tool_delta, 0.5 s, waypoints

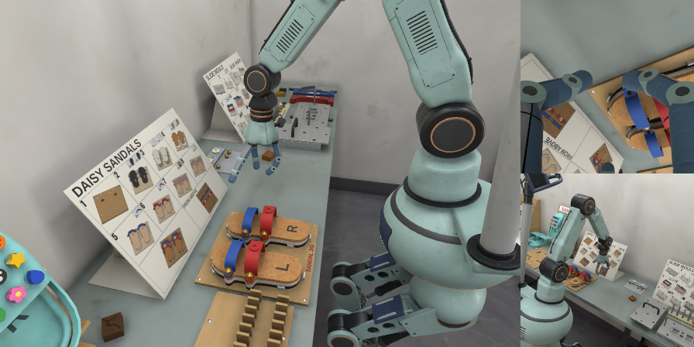R -7 472 758, -4 100 -5, 35 -3 -94, 91, tips 0 -25 147, 21 13 146, -96 56 128. Base. Camera 587, -1 54 84, 100 1 0

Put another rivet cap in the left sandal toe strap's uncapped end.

R523359502503499538501t500500500i501500500m499501499 B500500500
